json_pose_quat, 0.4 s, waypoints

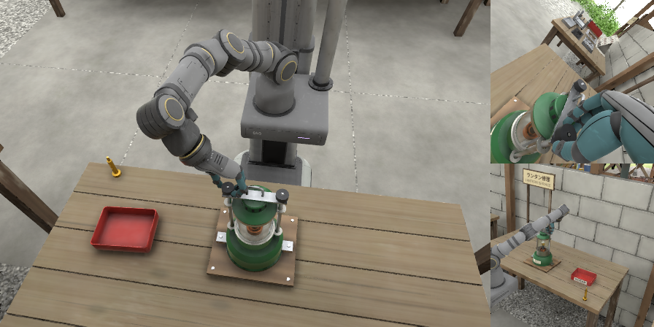R 547 -60 291, 0 -1 -100, 16 99 -1, 22, tips 15 21 104, 19 55 105, 3 56 105. Base. Camera 908 44 868, -59 -11 -80, -15 99 -2
{"arm": {"position": [0.547, -0.060, 0.291], "rotation": [0.002, 0.082, 0.997, -0.003], "gripper": 0.022, "thumb": [0.015, 0.021, 0.104], "index": [0.019, 0.055, 0.105], "middle": [0.003, 0.056, 0.105]}, "base": [0.000, 0.000, 0.000]}

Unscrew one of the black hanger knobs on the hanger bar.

{"arm": {"position": [0.548, -0.059, 0.291], "rotation": [0.000, 0.439, 0.898, -0.005], "gripper": 0.033, "thumb": [0.014, 0.015, 0.105], "index": [0.018, 0.062, 0.105], "middle": [0.003, 0.061, 0.105]}}
